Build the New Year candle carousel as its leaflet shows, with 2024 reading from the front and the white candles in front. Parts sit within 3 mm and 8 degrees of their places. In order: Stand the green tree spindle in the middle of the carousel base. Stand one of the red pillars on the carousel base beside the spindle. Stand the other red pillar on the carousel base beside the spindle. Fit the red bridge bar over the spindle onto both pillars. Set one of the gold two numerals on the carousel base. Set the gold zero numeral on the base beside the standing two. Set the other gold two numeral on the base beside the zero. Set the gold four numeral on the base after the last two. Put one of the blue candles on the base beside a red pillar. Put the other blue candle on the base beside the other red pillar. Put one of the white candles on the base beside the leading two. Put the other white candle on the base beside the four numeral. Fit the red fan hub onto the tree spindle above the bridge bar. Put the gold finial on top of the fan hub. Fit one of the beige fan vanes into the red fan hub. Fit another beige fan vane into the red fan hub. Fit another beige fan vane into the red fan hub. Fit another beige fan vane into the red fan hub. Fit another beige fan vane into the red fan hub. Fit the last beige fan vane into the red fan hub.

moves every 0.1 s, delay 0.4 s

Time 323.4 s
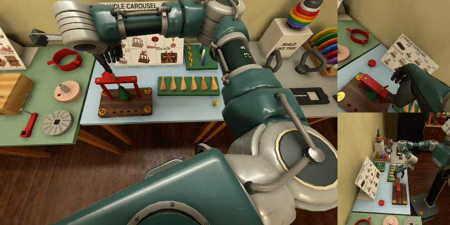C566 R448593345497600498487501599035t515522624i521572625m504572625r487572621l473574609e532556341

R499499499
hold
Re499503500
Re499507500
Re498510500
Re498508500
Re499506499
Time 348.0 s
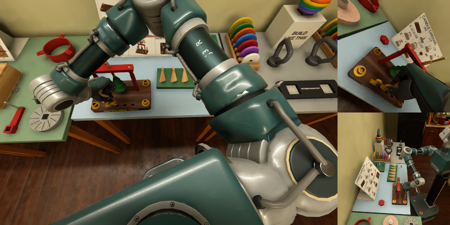C566 R441620325526596500500500600000t515539625i516556625m506544572r490540564l479539557e498540330

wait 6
R500501499501498498500e499504500
R500503498502496497500e498508500
R500504497502494497500
R500504497502493497500e499511501
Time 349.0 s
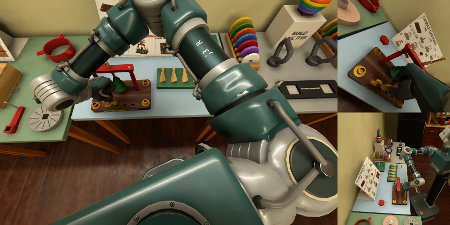C566 R441620325526596500500500600000t515539625i516556625m506544572r490540564l479539557e498540330

R500504498e499512501
R500505499501498499500e501513502
R500504499e502511502
R500504499e502511502
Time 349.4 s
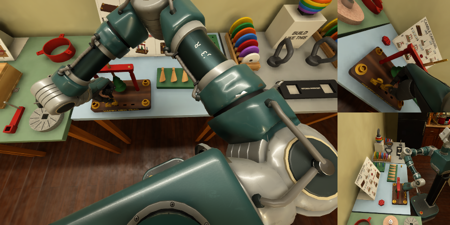C566 R441621325530595504492498600000t515539625i516556625m506544572r490540564l479539557e497543330

Re501508501
hold
hold
hold
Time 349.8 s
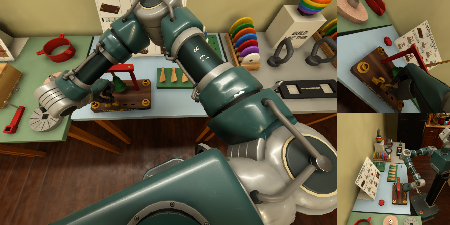C566 R441623324531595506490497599000t515539625i516556625m506544572r490540564l479539557e498548330

hold
R500502499
R500504499
R500504499
R500504499
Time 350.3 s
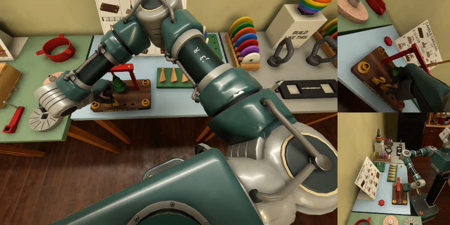C566 R441623325531595506490497599000t515539625i516556625m506544572r490540564l479539557e498548331

hold
hold
Ri500498499m500500499
hold
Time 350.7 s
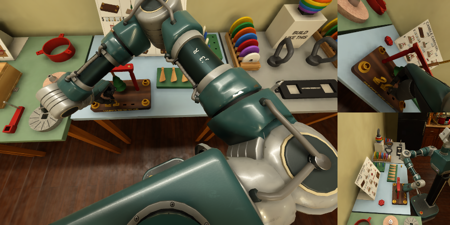C566 R441624325531595506490497599000t515539625i516556625m506544572r490540564l479539557e498549330

Ri500499500
Ri500500501
Rt500499500i500501500m500500501
Rt500498500i500502500
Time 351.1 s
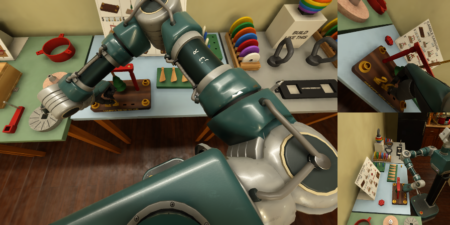C566 R441625325531595506490497599000t515540624i516555625m506544572r490540564l479539557e498549330

Rt500497500i500503500
Rt500494500i499505500r500500501l500500501
Rm500500501
Rt500496500r500500502l500500502
Ri500502500m500499501
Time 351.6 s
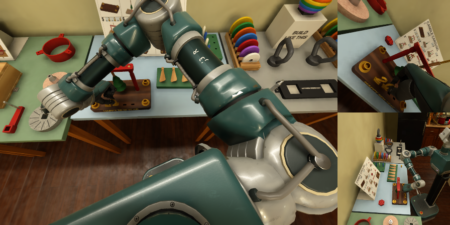C566 R441625325531595506490497599000t515538624i516557625m506544572r490540564l479539557e498549330

hold
Rm500500501
hold
hold
